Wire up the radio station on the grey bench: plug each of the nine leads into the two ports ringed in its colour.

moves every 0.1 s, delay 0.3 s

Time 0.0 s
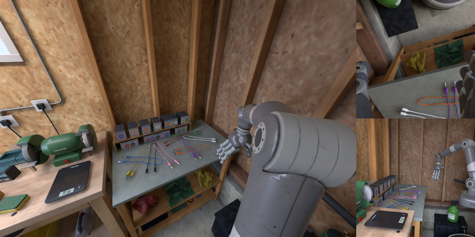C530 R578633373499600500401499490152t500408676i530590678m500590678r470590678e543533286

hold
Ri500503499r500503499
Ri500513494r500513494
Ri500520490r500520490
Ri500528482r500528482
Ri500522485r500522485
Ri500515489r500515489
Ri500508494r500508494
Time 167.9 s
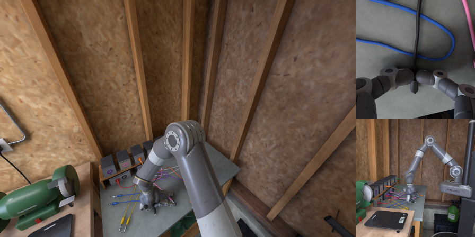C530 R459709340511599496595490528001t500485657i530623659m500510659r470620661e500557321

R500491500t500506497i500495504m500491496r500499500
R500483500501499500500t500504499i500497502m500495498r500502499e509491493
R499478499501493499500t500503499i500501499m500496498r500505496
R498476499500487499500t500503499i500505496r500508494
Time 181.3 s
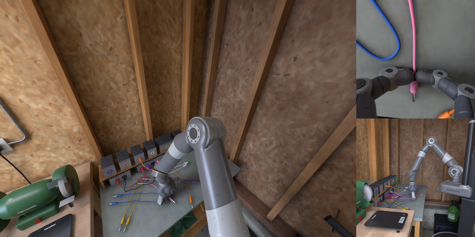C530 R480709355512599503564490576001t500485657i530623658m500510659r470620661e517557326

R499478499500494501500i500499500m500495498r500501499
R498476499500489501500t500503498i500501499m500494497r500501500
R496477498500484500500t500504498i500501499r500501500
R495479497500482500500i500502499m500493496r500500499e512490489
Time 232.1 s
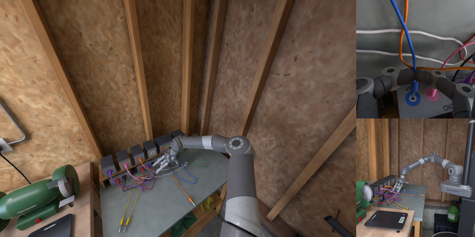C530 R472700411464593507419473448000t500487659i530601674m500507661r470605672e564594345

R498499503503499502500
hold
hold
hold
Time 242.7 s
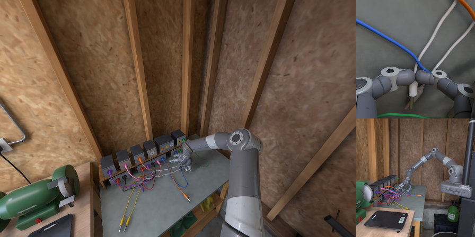C530 R506709413488598518421479558000t500487657i530613667m500508659r470616664e562580340

R497469491500490501500t500507496i500492505m500488493r500492505
R493462483499483502500t500506497i500495503m500490494r500492505
R489458478498478502500t500508496i500497501m500488493r500493504e519487482
R483458477498474502500t500509496m500486492r500496502e517491484
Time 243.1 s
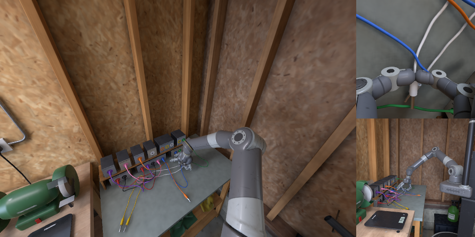C530 R505703412487598518420479556000t500487657i530605672m500508660r470606671e562577338

R476461479498473502500t500510494i500499500m500484490e509495491
R468464482497472502500t500511493i500497501m500482488r500498500
R459471487497472502500t500513492i500496502m500480486
R453479492497473501500i500495502r500497501
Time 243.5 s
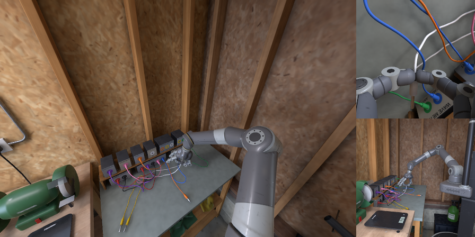C530 R499684403479597510406477525000t500487658i530600674m500508660r470599675e569571330

R449487496496473501500r500497501
R447494498496473501500
R449501497497474501500e462523527
R453505495498476500500e463523523
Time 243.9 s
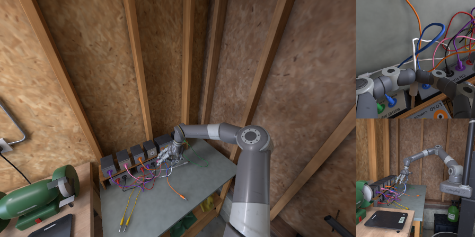C530 R481673397475597497404475484000t500488658i530596676m500508660r470597675e565572333

R466506500499484500500e469518516
R480505507500493500500
R492503506500498501500t500511493i500499500m500481488
R498501502t500508495i500498501m500487492r500498501
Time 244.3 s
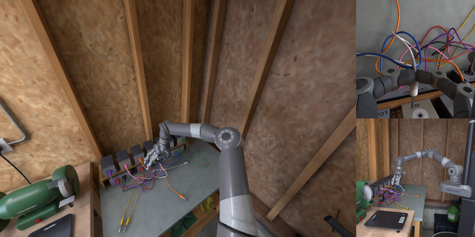C530 R459673395479596483417473451000t500488658i530595676m500508660r470594676e549581344

R500500500t500506497m500490495
Rr500499501
Ri500501500m500489494
Rt500508495m500487492r500501500
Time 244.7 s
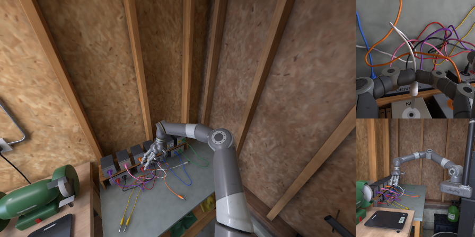C530 R456674397479596482419472448000t500488658i530594676m500508660r470594676e543585347

Rt500509495m500486491
Rt500508495i500499500m500487492
R499500502t500505497m500491495r500499500
R496499508500499499500m500492495
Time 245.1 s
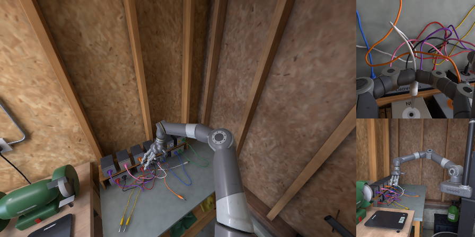C530 R456674397479596482419472448000t500487658i530594677m500508660r470594677e543585347

R494500511i500501500
R495502509m500491495r500501500
R497502507t500506497
R496502507501501500500t500506496m500489494
R496503506502501500500t500507496m500489493
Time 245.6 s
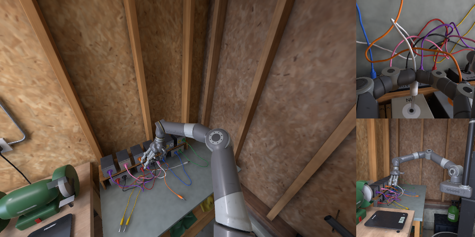C530 R454674400479596482420473447000t500487658i530593677m500508660r470594676e539586348

R498501504503502501500m500488493r500497501
R499498503504502501500
R500496502504501501500
R500495502504501502500
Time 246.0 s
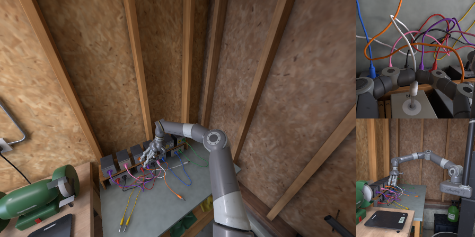C530 R453674402478596482421472446000t500487658i530594677m500508661r470598675e538587349

R500495502504501503500
R501495502503501502500t500507496m500490494
Rt500506497m500491495
Rt500505497m500492495
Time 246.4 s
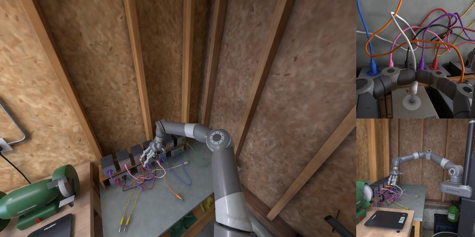C530 R453673403475596488421473445000t500487658i530594677m500508661r470596675e542586347

Rt500504498i500501499m500494497
Rt500505497m500493496r500501500
R499500501502500501500t500504497i500502499m500494496r500502499
R498500503504499503500i500503498r500503499
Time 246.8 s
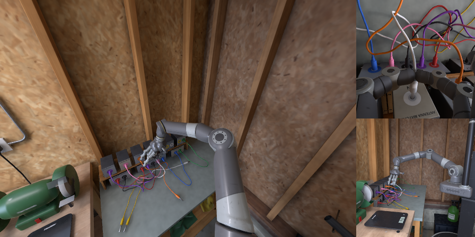C530 R453672404474596490421473445000t500487659i530594677m500509661r470595676e543585347

R497500505505499504500i500503498m500493496
R497500506505499504500t500505497i500501499m500492496r500501500
R495499507504499503500t500506496i500499501m500491495r500498501
R494499509t500507496m500490494
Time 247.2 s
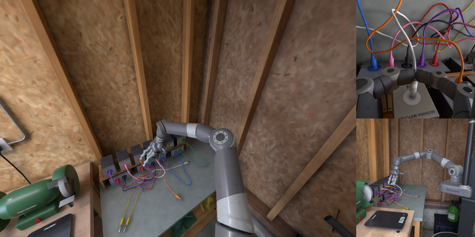C530 R452673404473596492421473445000t500487659i530596676m500509661r470596676e545584347

R494499511i500498501m500489494
R493499512t500508495i500498501m500488493r500498500
R494498510
Rr500499500
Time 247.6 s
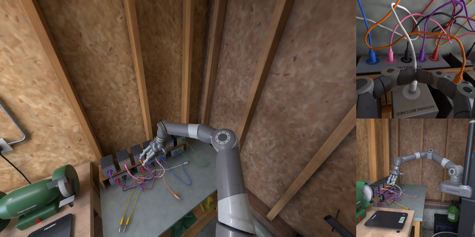C530 R450672407468595497423473442000t500486659i530597675m500509661r470597676e545585347

R497499506
R498499504
R499500502
R500500500
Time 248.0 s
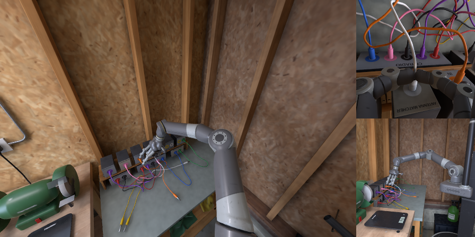C530 R449672409468595497423472442000t500486659i530595676m500509661r470595676e543586348

R500500499
hold
R500500500t500507495m500490494
Rt500505497i500499500m500493496r500499501
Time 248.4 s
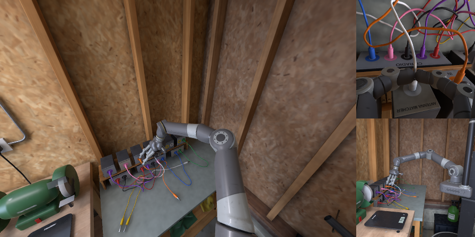C530 R450672409468595498423473442000t500486659i530595676m500509661r470595676e544586347

Ri500501499m500494497r500501500
Rt500504497i500504498m500495497r500503499
Rt500500498i500513493m500500498r500514493
Rt500495499i500519490m500507499r500521487
Rt500493499i500522486m500510500r500522486
Rt500493499i500518487r500516489
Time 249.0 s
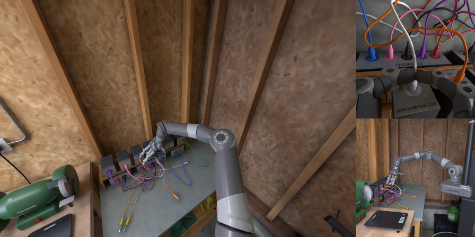C530 R450672408468595498423473442000t500486659i530595676m500509661r470596676e545585347

Rt500496500i500512490r500511491
hold
Rr500503497
R502497497r500505496
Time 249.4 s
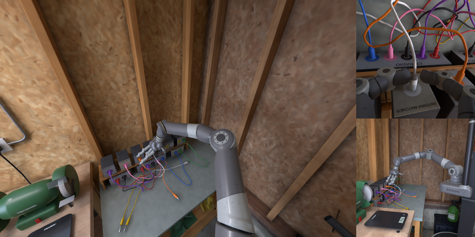C530 R450672408468595498423473442013t500481658i530618663m500517660r470619662e545585347

R506489490
R515485487e517487491
R526488490501502498500r500501499e523486488
R536492498501503497500
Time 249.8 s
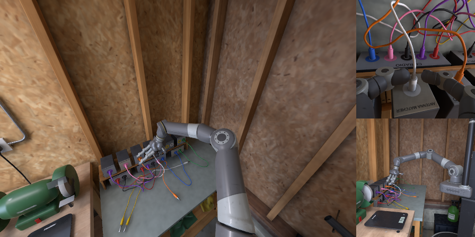C530 R451671407468595498423473442017t500479658i530624657m500519660r470623659e545585346

R542494506501503497500
R545496513501504496500
R546498518501504496500
R545500521502504496500e513499494
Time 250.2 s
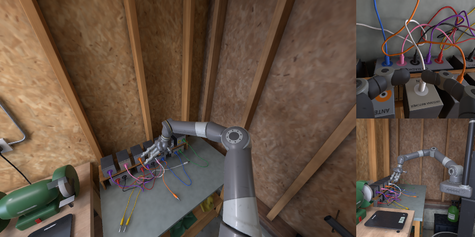C530 R463667405471596501421476444017t500479658i530624657m500519660r470625657e554579341

R544505522502505495500e511502496
R542510521501505495500e509504499
R540516521501504495500
R537524520502504496500
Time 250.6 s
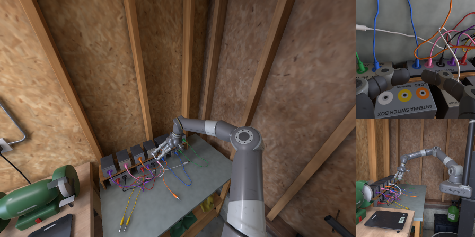C530 R484666413477597505416482448017t500479658i530624657m500519660r470625657e562576337

R531531518502504496500
R526537515502505495500
R519542511502505495500
R513544507502504496500e500520510
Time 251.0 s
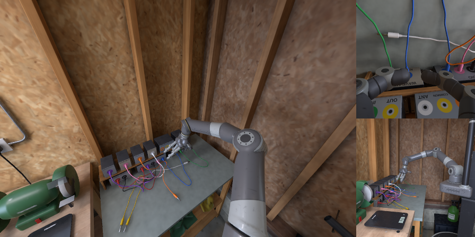C530 R501675422483598508412489454017t500479658i530624657m500519660r470625657e565579337

R508543504501503497500e500522510
R504539502501502498500
R500531501
R500523499
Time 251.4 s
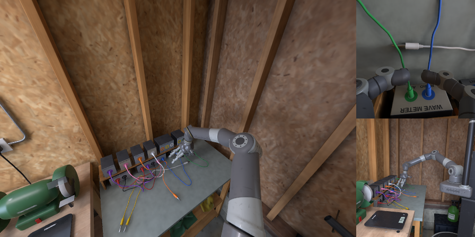C530 R510694427490599511409495460017t500479658i530624657m500519660r470625657e565587342

R501517499
R502511496500501500500
R506506489500503500500
R511503484500505500500
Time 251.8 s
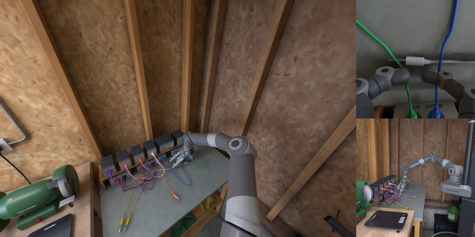C530 R510707427492599512408497461016t500479658i530624657m500519660r470625657e565594345

R514502481499506500500
R514503480499506500500m500499500
R513501481500506500500e514492490
R513500482500506500500t500498501e513492490
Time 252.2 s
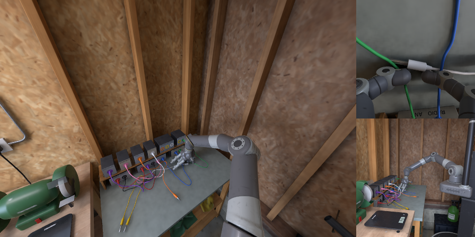C530 R513709423492599513406497465015t500480657i530624657m500519660r470625657e567593344

R512500483500506500500t500499501
R507494488499505501500t500499500
R502483495499505502500
R498477499499510503500
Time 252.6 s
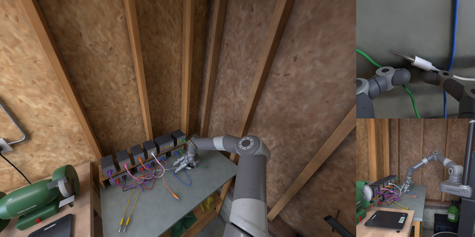C530 R519709415494599513403497475016t500479658i530624657m500518660r470625657e572588339

R496477497498520504500
R494481494498527504500
R494485493498530503500e495485494
R495488493498531503500
